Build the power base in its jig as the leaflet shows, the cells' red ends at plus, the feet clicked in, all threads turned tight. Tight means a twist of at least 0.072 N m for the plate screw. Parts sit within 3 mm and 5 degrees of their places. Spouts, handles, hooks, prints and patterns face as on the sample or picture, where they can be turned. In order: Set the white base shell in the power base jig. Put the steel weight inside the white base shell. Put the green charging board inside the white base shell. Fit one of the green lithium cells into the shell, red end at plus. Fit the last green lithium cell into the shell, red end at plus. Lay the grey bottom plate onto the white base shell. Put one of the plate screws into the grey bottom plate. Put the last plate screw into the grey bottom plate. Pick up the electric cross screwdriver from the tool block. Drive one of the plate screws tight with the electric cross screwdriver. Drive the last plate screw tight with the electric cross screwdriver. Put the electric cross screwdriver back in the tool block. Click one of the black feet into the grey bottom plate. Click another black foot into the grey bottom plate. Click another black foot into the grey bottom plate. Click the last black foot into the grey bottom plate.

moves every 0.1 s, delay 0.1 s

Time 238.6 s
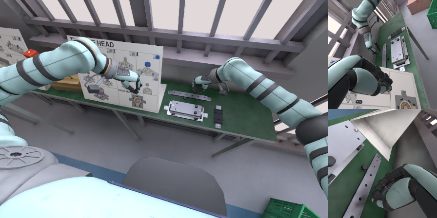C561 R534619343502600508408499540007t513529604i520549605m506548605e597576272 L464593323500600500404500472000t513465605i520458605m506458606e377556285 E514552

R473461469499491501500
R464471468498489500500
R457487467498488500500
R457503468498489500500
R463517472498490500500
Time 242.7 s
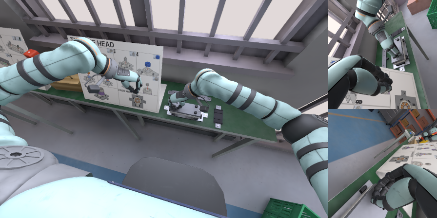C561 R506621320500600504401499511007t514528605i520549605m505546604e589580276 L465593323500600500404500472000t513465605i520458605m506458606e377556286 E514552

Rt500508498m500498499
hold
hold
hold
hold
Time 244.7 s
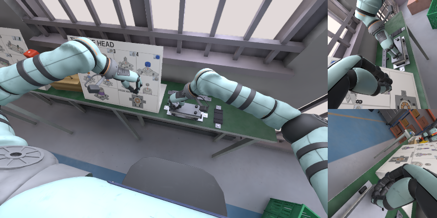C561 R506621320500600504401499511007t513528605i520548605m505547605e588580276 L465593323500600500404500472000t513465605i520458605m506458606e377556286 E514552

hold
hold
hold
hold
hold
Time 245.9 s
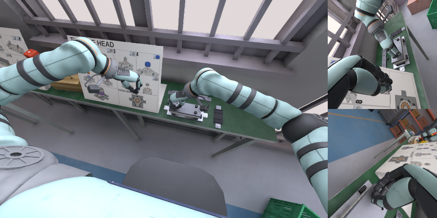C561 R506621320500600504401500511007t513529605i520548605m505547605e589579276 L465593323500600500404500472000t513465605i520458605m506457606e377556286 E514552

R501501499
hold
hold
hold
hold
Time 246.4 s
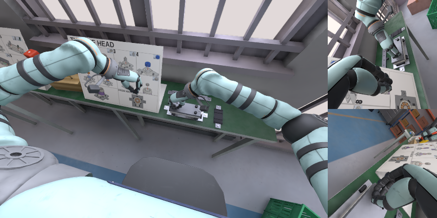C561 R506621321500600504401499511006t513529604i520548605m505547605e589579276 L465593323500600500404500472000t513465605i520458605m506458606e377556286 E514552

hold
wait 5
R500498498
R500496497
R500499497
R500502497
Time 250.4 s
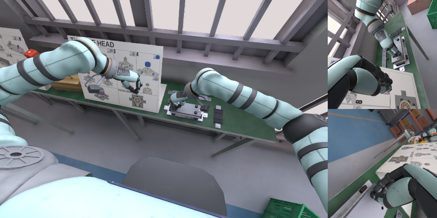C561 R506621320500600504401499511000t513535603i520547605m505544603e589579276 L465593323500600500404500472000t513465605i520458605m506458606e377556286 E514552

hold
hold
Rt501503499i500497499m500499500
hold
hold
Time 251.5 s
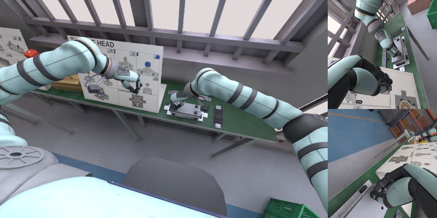C561 R506621320500600504401499511000t514535603i520546605m505542604e589579276 L465593323500600500404500472000t513465605i520458605m506458606e377556286 E514552

Rt500503499
hold
hold
hold
Rt500504499m500499500
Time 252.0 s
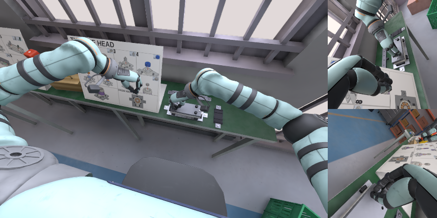C561 R506621320500600504401499512000t513535603i520546605m505542603e589579276 L465593323500600500404500472000t513465605i520458605m506458606e377556286 E514552

hold
hold
hold
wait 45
R501500499
R501499499t500501500i499500500m500502501
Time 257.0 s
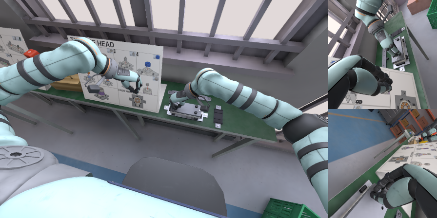C561 R506621320500600504401499511000t513535603i520546605m505542604e589579276 L465593323500600500404500472000t513465605i520458605m506458606e377556286 E514552

R500499499t500494501i500505500m500509501
Rt499488501i500509500m500513501
Rt499487501i500509500m500512501
Rt499488501i500506501
Rt500495501
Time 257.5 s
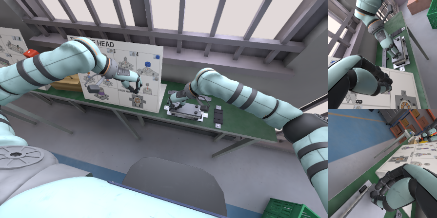C561 R506620320500600504401500511017t512525604i520555605m505554605e589579276 L465593323500600500404500472000t513465605i520458605m506458606e377556286 E514552

Rt500499500
hold
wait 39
R498494499
R495490500499500501500
R490493501497500500500
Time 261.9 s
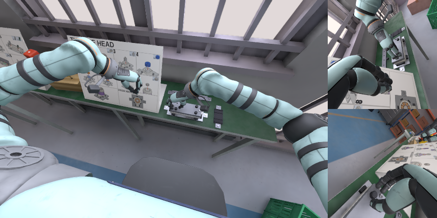C561 R505619320500600504401499511021t512522604i520556606m505556605e588578277 L465593323500600500404500472000t513465605i520458605m506458606e377556286 E514552

R488497501496500500500
R492499500
R498501499
R501503499
R501504499
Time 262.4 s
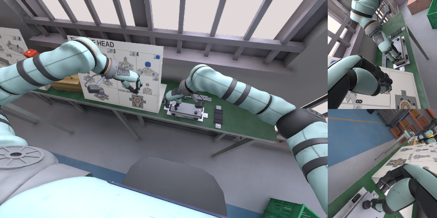C561 R501619321500600500401500511021t512522604i520556606m505556605e585578279 L465593323500600500404500472000t513465605i520458605m506458606e377556286 E514552

R501506499
R501508498
R501511498t500500501
R501513499t501500501
R501513500
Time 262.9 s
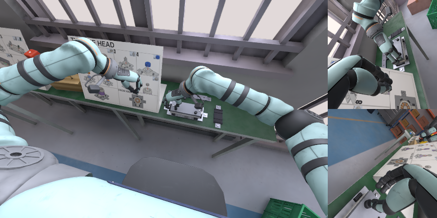C561 R501620322500600501401500512021t511523604i520556606m505556605e584579280 L465594324500600500404500472000t513465605i520458605m506458606e377556287 E514552

R501512500
R500506500t502500502
R500499500
R500494500
R500490499
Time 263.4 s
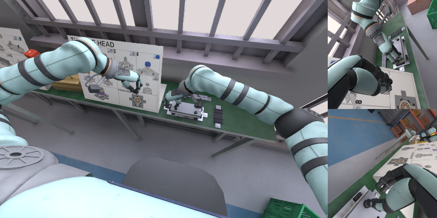C561 R501620321501600500401501511021t514523605i520556606m505556605e584577279 L465594323500600500404500472000t513465605i520458605m506457606e377556286 E514552

R500491497
Rt499500499
hold
hold
hold
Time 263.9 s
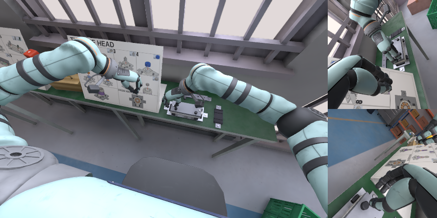C561 R501617321500600500401500511021t513523605i520556606m505556605e585577280 L465593323500600500404500472000t513465605i520458605m506458606e377556286 E514552

hold
R501498499
hold
hold
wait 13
R508498506500501500500
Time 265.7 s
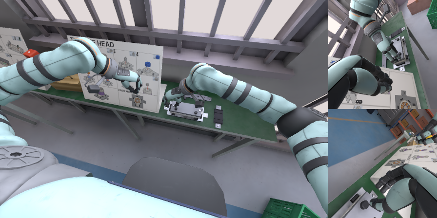C561 R501617321500600500401500511021t513523605i520556606m505556605e585577279 L465593323500600500404500472000t513465605i520458605m506458606e377556286 E514552

R518498515500503500500
R528498525500505500500
R534499531500507500500
R534503530501507500500
R529508525501506499500
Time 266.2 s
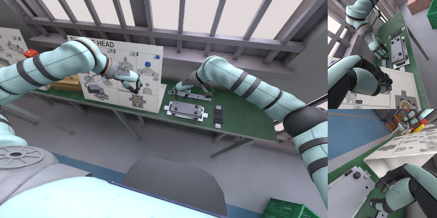C561 R516618335499600500402499521021t513523605i520556606m505556605e588575279 L465593323500600500404500472000t513465605i520458605m506458606e377556286 E514552

R518513516500505499500
R508515506500504500500
R503509501
R501502499501501500500
hold
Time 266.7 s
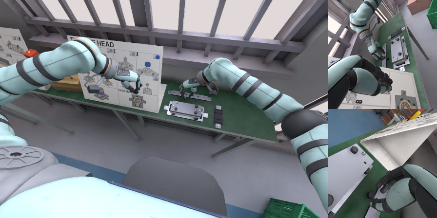C561 R521624340500600500404500527021t513523605i520556606m505556605e588577278 L464593323500600500404500472000t513465605i520458605m506458606e377556285 E514552

hold
hold
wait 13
R498504499
R496509498
R497511498
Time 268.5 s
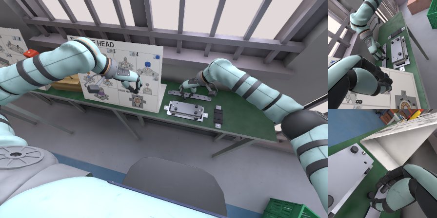C561 R520626340500600500404500527021t513523605i520556606m505556605e586579278 L464593323500600500404500472000t513465605i520458605m506458606e377556286 E514552

R500511499
R501506499
hold
hold
hold
hold
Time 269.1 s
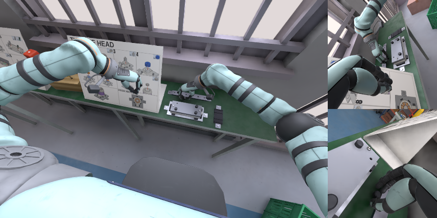C561 R519630339500600500404500527021t513523605i520556606m505556605e585580277 L465593323500600500404500472000t513465605i520458605m506458606e377556286 E514552

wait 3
R501499498
hold
hold
Rt500503500i500496500m500497500
Rt500505500i500494500m500495500
Rt500505500i500494500
Rt500505500i500494500m500495500
Rt500505500i500494500m500495500
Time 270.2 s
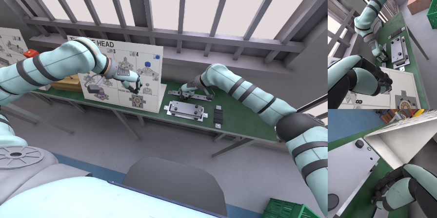C561 R519630339500600500404500527011t513527605i520550606m505551605e586580277 L465593323500600500404500472000t513465605i520458605m506457606e377556286 E514552

Rt500505500i500493500m500495500
Rt500503499i500497499m500499499
Rt501507497i499497498m500498498
Rt501510497i499497498m500497498
Rt501509497
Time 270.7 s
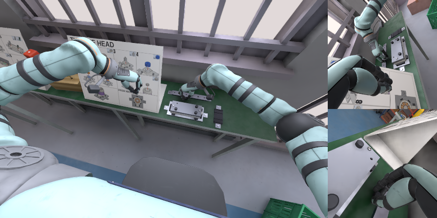C561 R519630339500600500404500527007t513529604i521547606m505550605e586580277 L465593323500600500404500472000t513465605i520458605m506458606e377556286 E514552

Rt501509497i499495498m500495498
R500498499
hold
hold
hold
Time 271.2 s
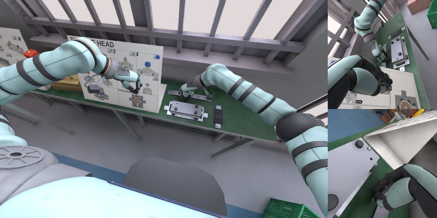C561 R519630340500600500404500527006t513529604i521547605m506549605e586580277 L465593323500600500404500472000t513465605i520458605m506458606e377556286 E514552

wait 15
R501488499500501500500
R500477498500503500500
R496469493500508500500
R489465487500512500500
R481476479500513500500e506494499
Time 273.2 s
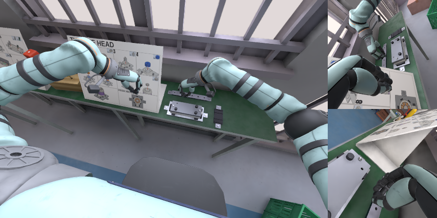C561 R517618337500600500407500538006t513529604i521547605m506549605e590575278 L464593323500600500404500472000t513465605i520458605m506458606e377556285 E514552

R475492473500512500500
R479503477500510501500
R488508486499507501500
R495506493499504500500
hold
